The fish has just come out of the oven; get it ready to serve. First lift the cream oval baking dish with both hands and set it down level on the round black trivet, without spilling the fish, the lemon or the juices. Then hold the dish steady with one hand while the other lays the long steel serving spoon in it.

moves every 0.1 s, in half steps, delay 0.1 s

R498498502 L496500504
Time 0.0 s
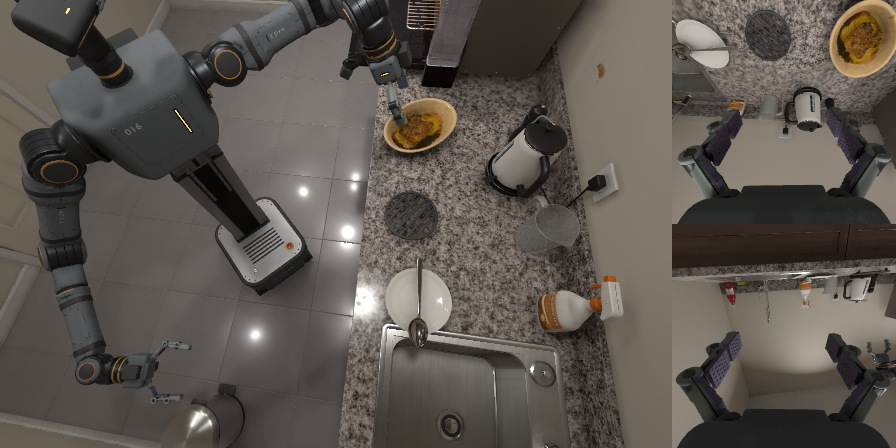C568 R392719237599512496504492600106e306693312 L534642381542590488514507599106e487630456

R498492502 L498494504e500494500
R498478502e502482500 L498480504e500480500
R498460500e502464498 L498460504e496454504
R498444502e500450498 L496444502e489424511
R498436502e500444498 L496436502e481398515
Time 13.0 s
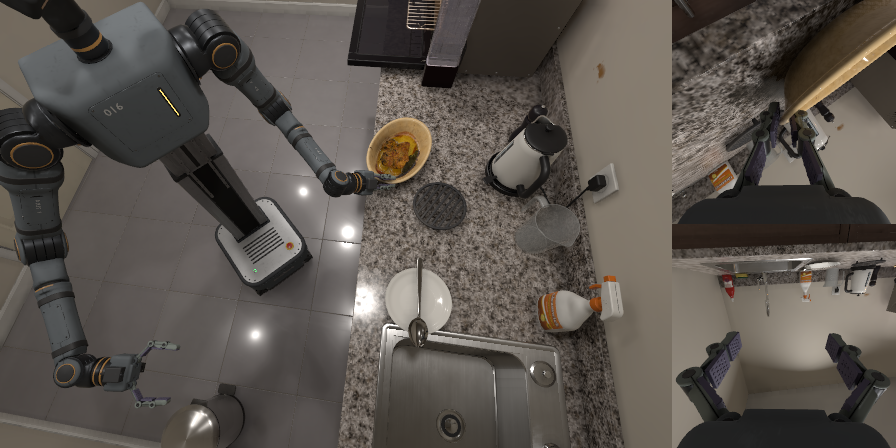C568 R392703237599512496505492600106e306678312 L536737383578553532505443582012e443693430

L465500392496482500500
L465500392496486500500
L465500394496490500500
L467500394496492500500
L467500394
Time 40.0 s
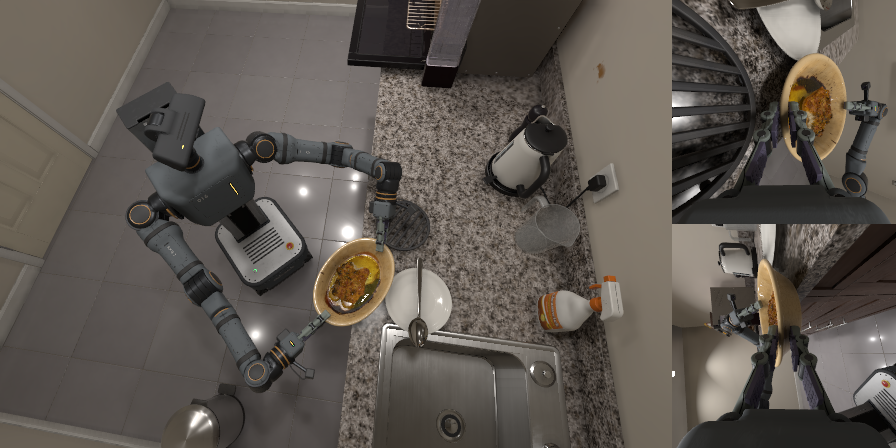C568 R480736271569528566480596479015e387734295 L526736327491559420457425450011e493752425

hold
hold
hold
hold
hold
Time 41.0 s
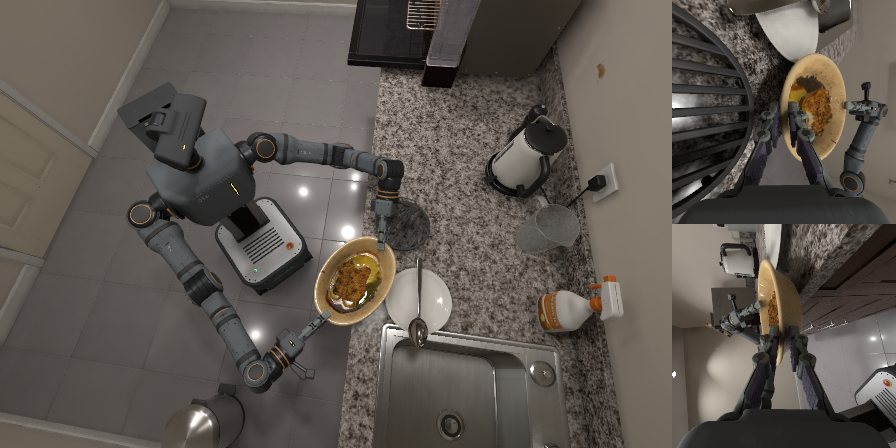C568 R481733271569529566480596480013e387732294 L527734327490559420458425449010e493751423

R492452502 L494456504
R492468502 L496472502
L496482502
R492490502
hold
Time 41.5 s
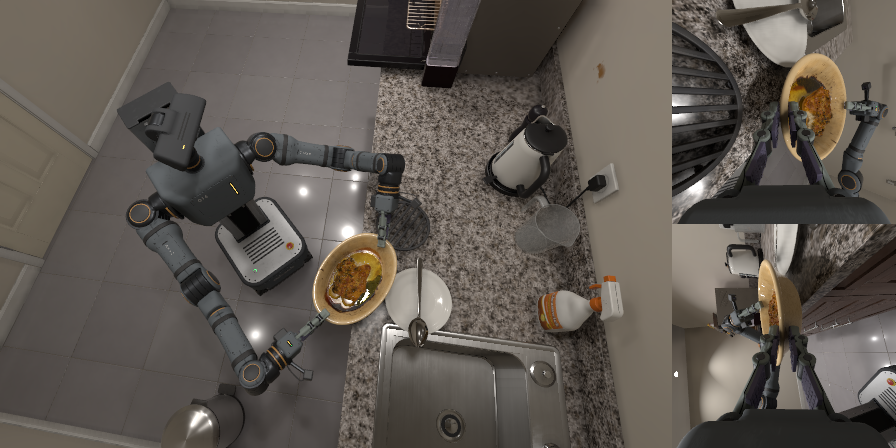C568 R480726271570529566480596480013e388727294 L527726327491559420458425449010e494749419

hold
L496496504
hold
hold
hold
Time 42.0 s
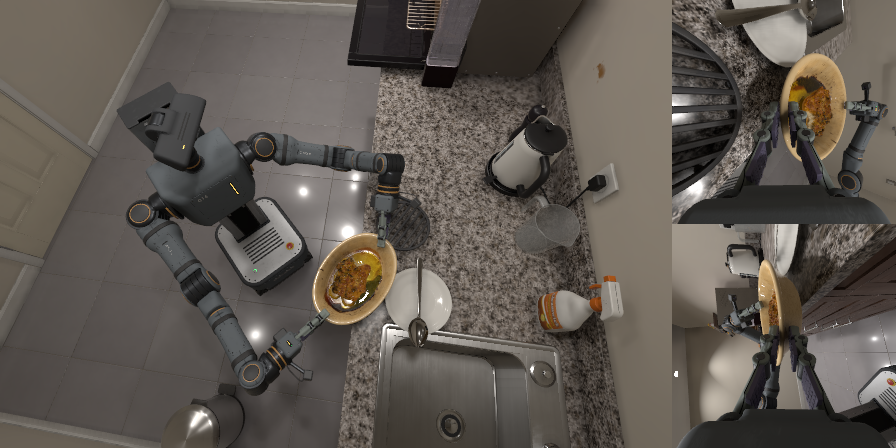C568 R480726271570529566480596480013e388727294 L526726327491559420458425449010e494749419

hold
hold
hold
hold
hold
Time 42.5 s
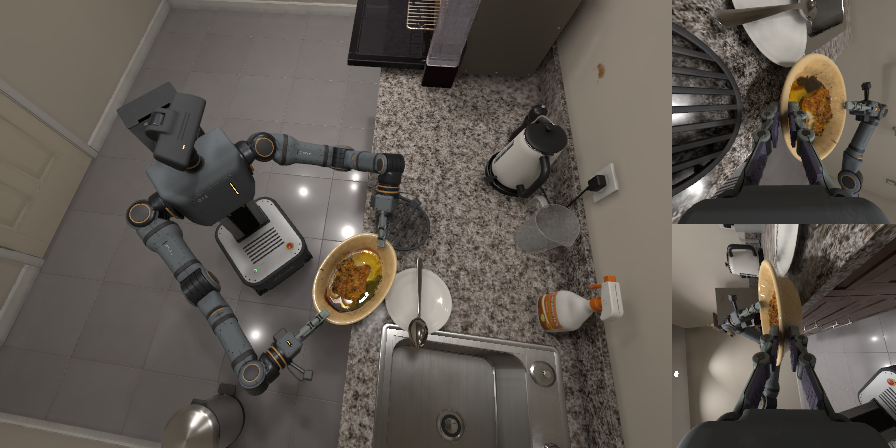C568 R480726271570529566480596480013e388727294 L526726327491559420458425449010e494749419

hold
hold
R501494512 L503496512
R509494523 L513496523
R522494539 L526496536
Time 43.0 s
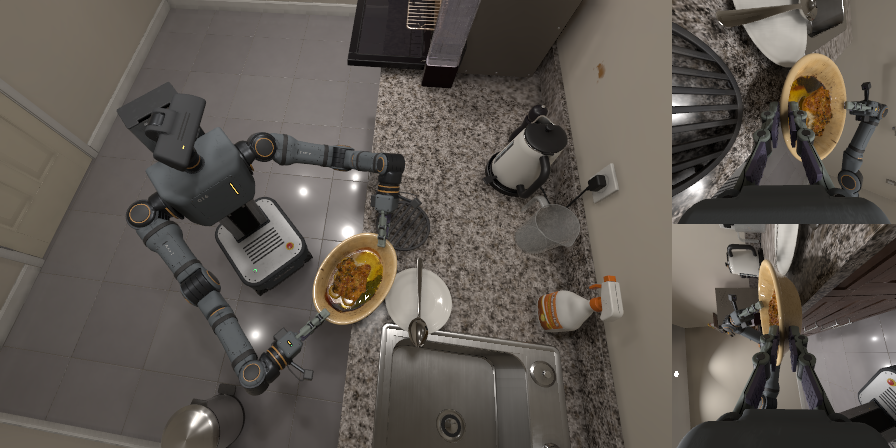C568 R481726272570528566480596480013e388727294 L527726328491559420458425449010e494749419

R533494550 L537498550
R542496562 L544498559
R546496567 L550500565
R548496571 L552498569502498496500
R550496571 L554498569
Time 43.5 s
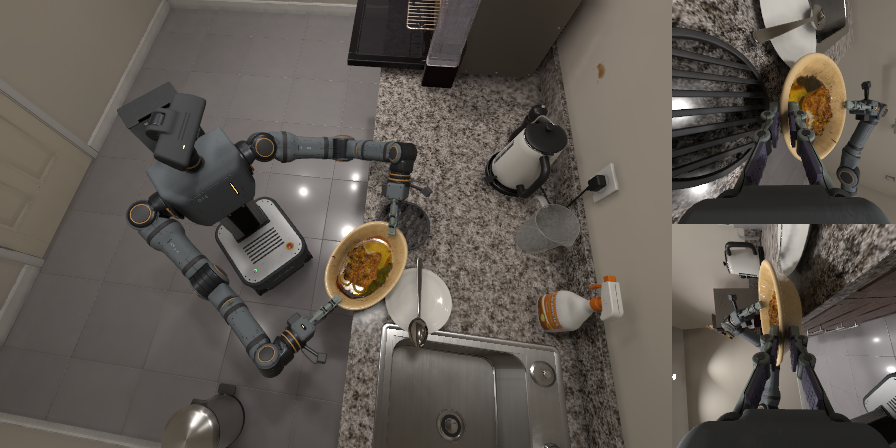C568 R490726283570529566480596480012e392731299 L536727339490559420458424450010e495744427

R550496571 L554498569502498496500
R551496573 L554498569
R553496573502502498500 L554498569
R550496571 L554500569502498498500
R546498567 L550500563
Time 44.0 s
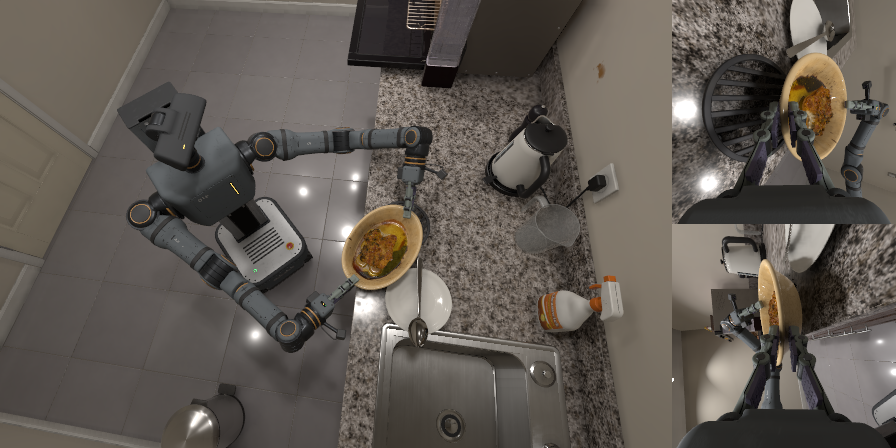C568 R503727297570529565480596479012e398731306 L549727353490559420457425450011e496739432

R540500560 L543502555
R529508544 L531510540
R516514529 L518516527
R503516516 L507520514
R496516508 L500520506
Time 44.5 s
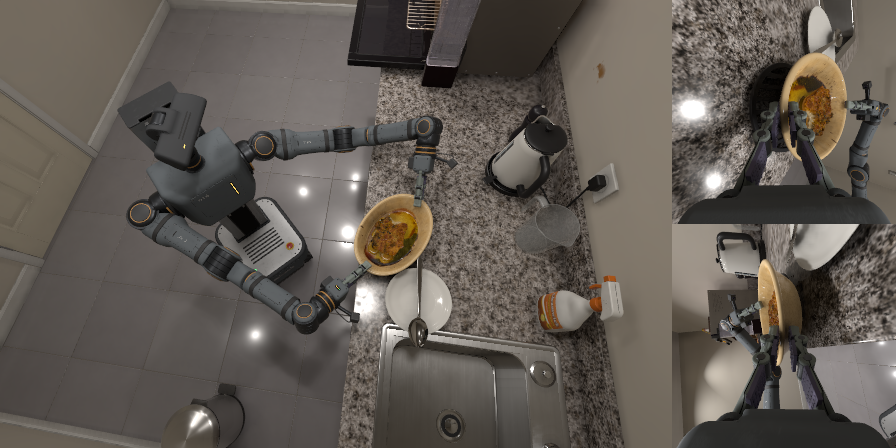C568 R511729307570529565480596479012e402727312 L558730362490559420457425450011e496736431

R492510504 L496514502
R492502502504500496500
hold
hold
hold
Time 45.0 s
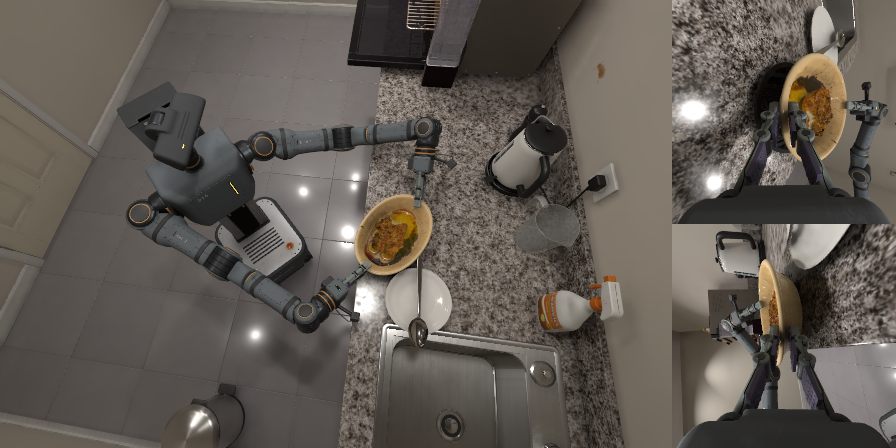C568 R511731307570528565481596480012e402729312 L558731363491559420457425450011e496737432

hold
hold
hold
hold
hold
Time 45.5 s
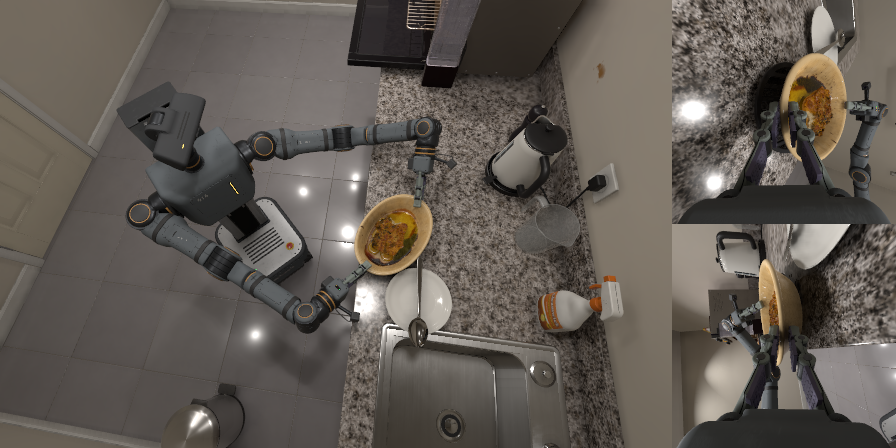C568 R511731307570528565481596480012e402729312 L558731363491559420457425450010e496737432

hold
hold
hold
hold
hold
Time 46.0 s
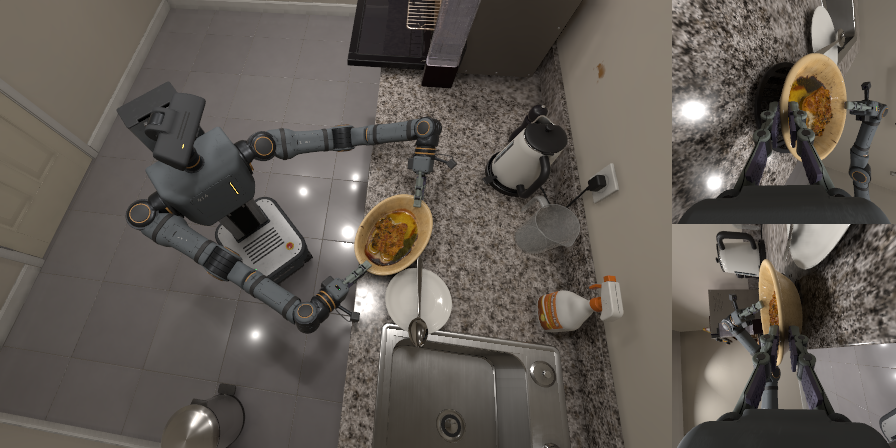C568 R511731307570528565481596480012e402729312 L558731363491559420457425450010e496737432

hold
R494502502502500500512
hold
hold
hold
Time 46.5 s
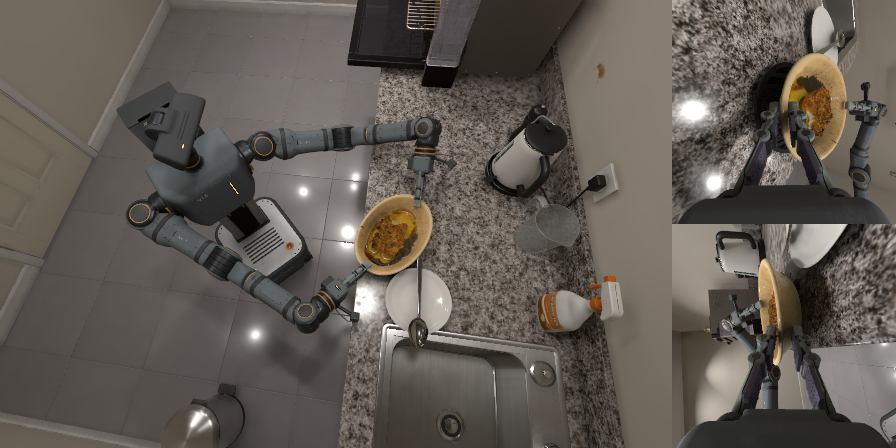C568 R511732307570527566481596480024e402729312 L558731363491559420457425450010e496737432

R496498504502500498500 L500504502
R498498508508498494500 L506504506504502500500
R499498514513498487500 L513502509504506500500
R501498518521496481500 L521502515504508500500
R499498520523496479500 L523500515502508500500
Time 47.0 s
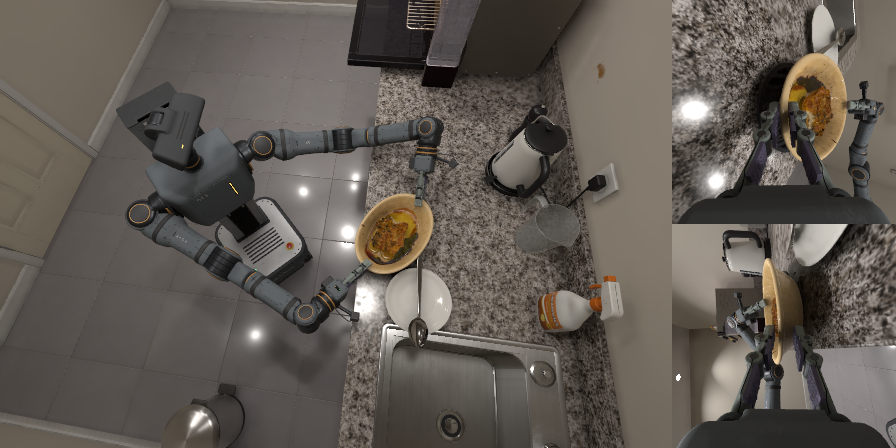C568 R511732308571521567485598485024e402730312 L559731364489559420456425451011e497737430

R499498518521494481500 L521500515502508498500
R497496516517496485500 L515498511502506498500
R497496510511498489500
hold
hold
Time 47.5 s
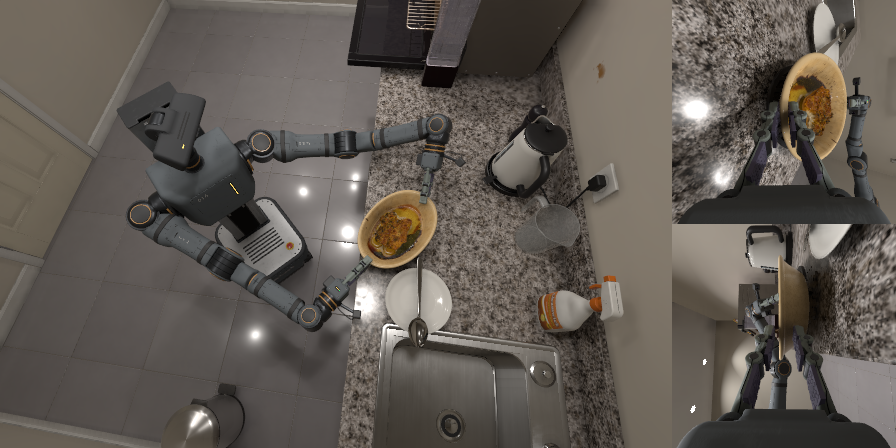C568 R512732311570504571497600497024e402733313 L563731366484559421453425454011e499732421

R494498504500500500476
hold
R494498502
hold
hold
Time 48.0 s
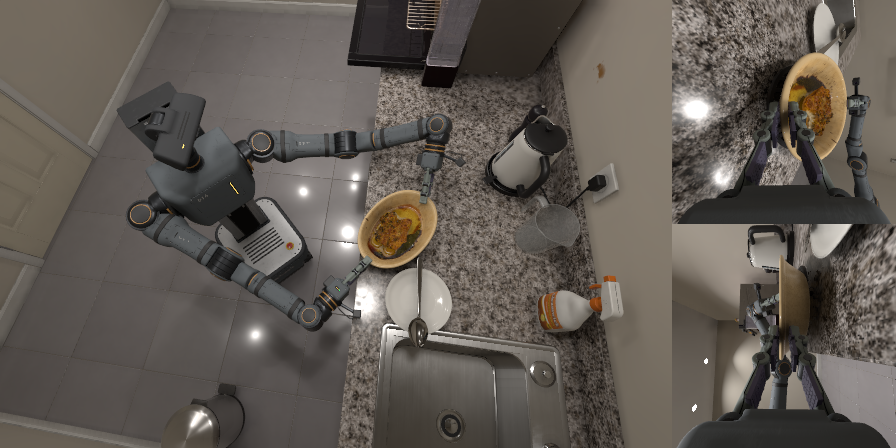C568 R513731311570503571498600498009e402734313 L563731366484559421453425453011e499731421

hold
hold
hold
hold
hold
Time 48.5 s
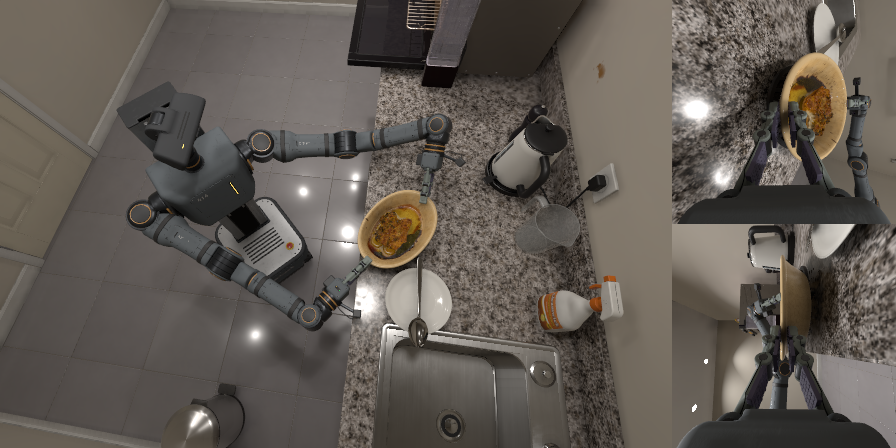C568 R513731311571503571498600498008e402733313 L563731366485559421453425453011e499731421

hold
hold
L498500500502502500523
hold
hold
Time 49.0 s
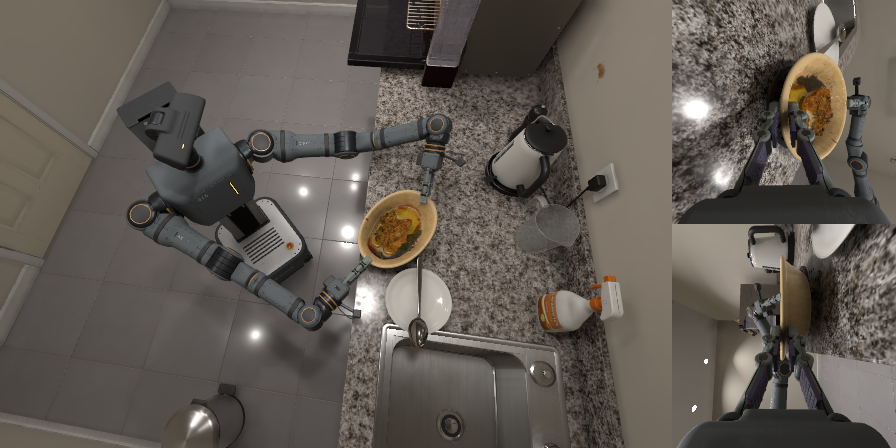C568 R513731311571503571498600498008e402733313 L563731366484559421453425453011e499731421

hold
hold
hold
L496494504
L497484518
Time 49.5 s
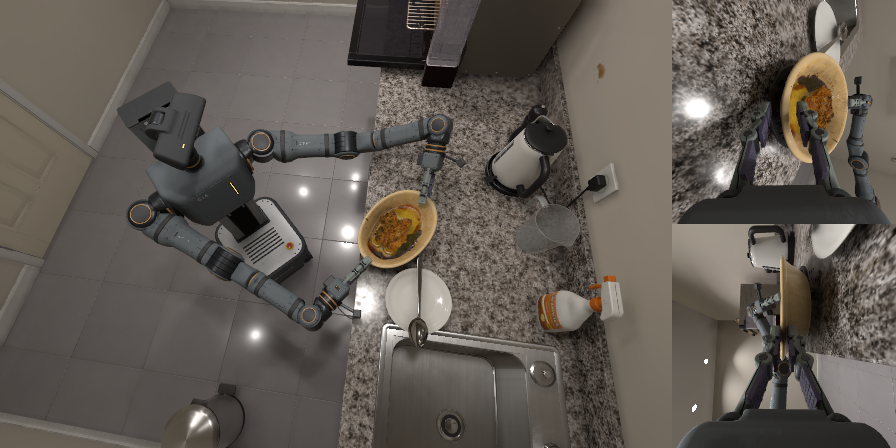C568 R513731311570503571498600498008e402733313 L564732366484560421453425453034e499731420

L502470532500500496500
L508456540503500486500
L512452535507500476500
L513454517512502465500
L512458499514504459500
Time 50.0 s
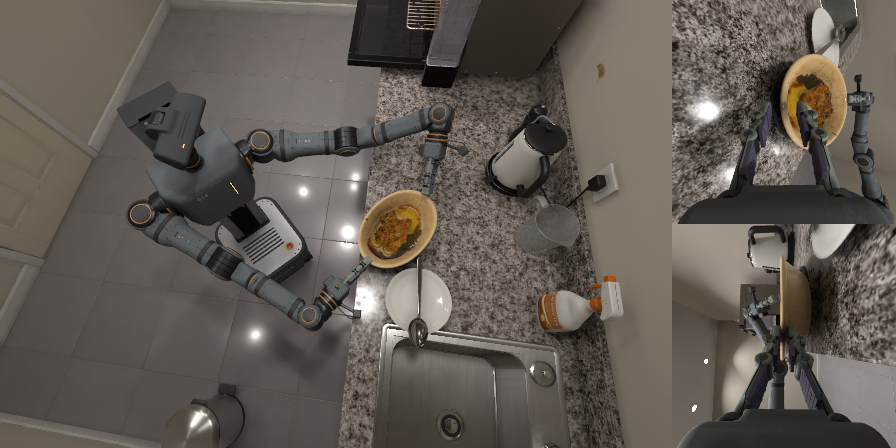C568 R513731311571503571498600498008e402733313 L566725372489562423446431452034e499726420

L511462483515506457500
L510466471515508457500
L510470461517508457500
L507472449517510457500
L504476438519512457500
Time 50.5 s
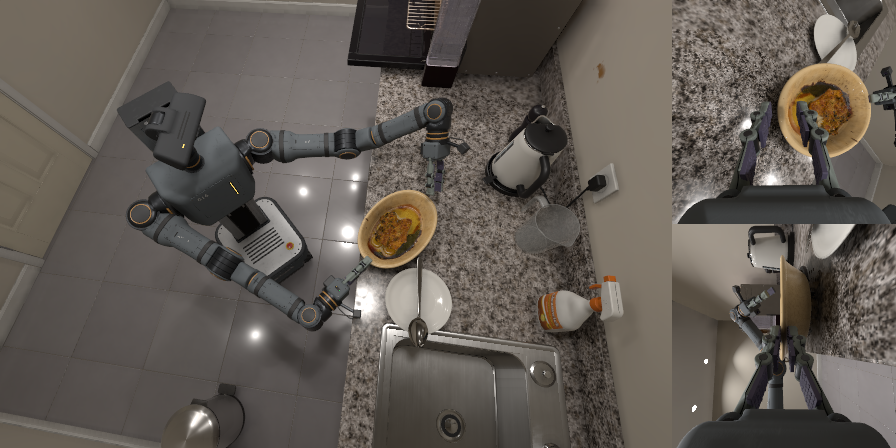C568 R513731311571503571498600498008e402733313 L569719368504571429428453449034e500724416

L501478424520514459500
L497482412522516461500
L492486402522516461496
L485490393524518462500
L479494385524518462500
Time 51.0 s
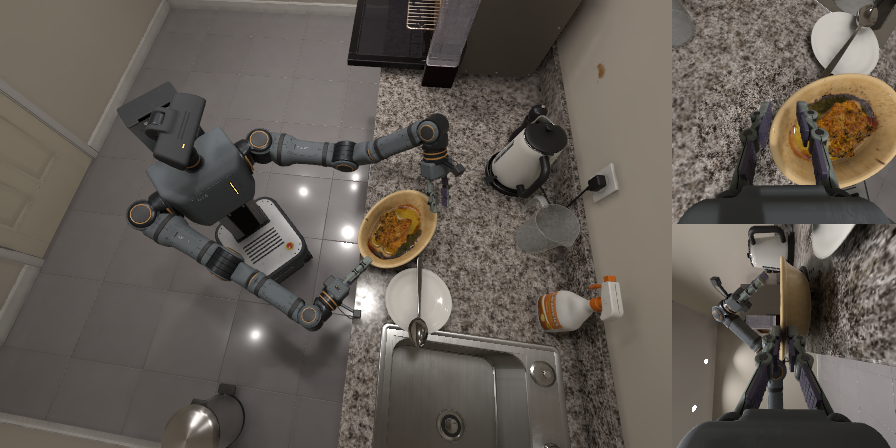C568 R513731311571503571498600498008e402733313 L569715350521577440412488454033e499724403

L471498380524520464500
L464502376526520466500
L460506376526520466500
L456510376526520466500
L453514381526520466500
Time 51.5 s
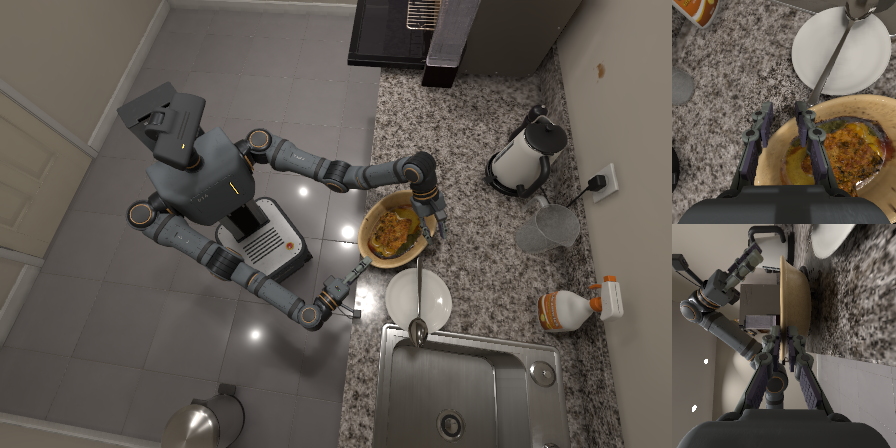C568 R513731311571503571498600498008e402733313 L563715325533580451407519468030e493725384

L449518387528520468500
L447522393528520468500
L448526399528520466500
L450530407528520466500
L453532417526520466500
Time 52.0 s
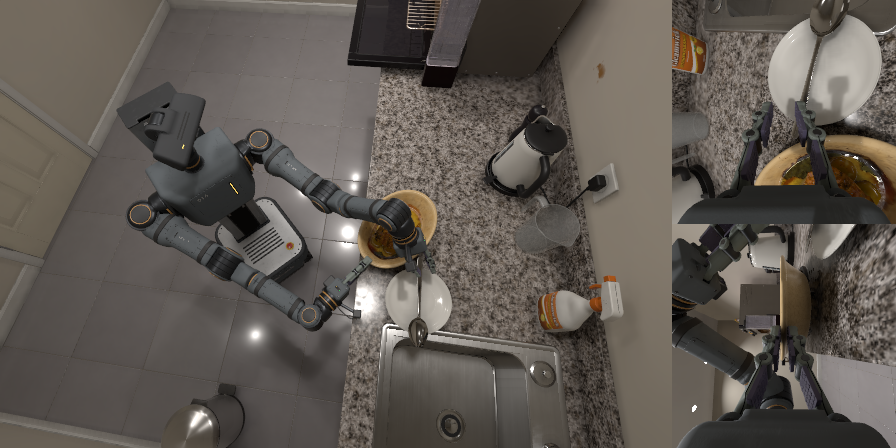C568 R513731311571503571498600498008e402733313 L553720301546580461412545488030e482727367

L459534426526518468500
L466534438522516471500
L475530455518514475500
L482522471513510481500
hold
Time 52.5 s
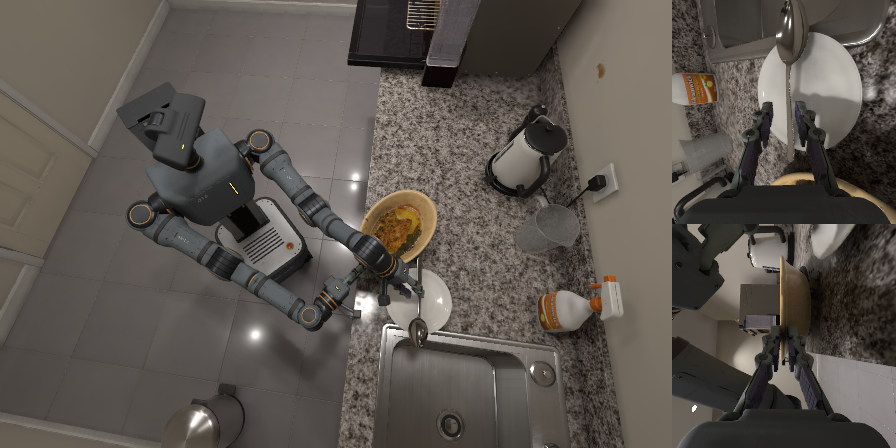C568 R513731311571503571498600498008e402733313 L546727288559574468423564507030e472733358

L494504494504502496500
hold
hold
hold
hold
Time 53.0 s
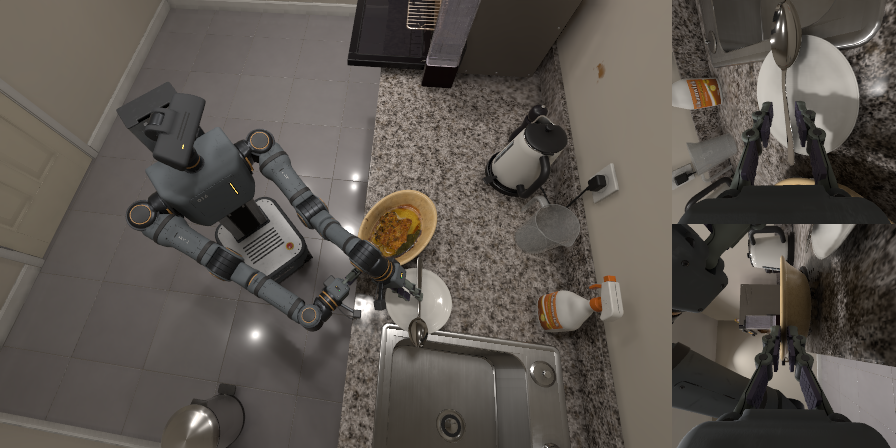C568 R513731311571503571498600498008e402733313 L545729286560573469425566510030e470734356

hold
L498498500
hold
hold
hold
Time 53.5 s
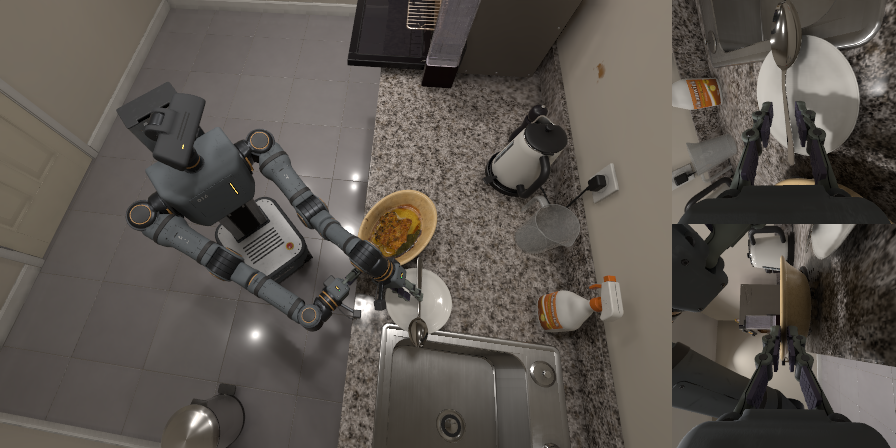C568 R513731311571503571498600498008e402733313 L545729286560574469425566510030e470734356

hold
hold
hold
hold
hold
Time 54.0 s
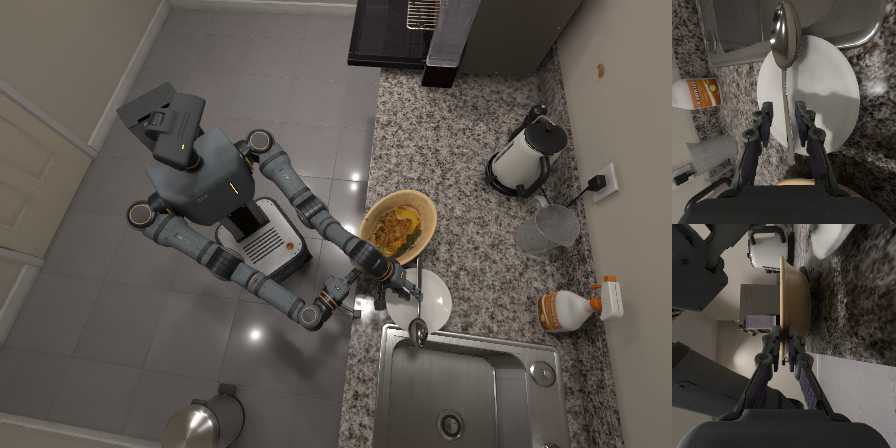C568 R513731311571503571498600498008e402733313 L545729286560573469425566510030e470734356

hold
hold
L506508496
L514518493
L521526489
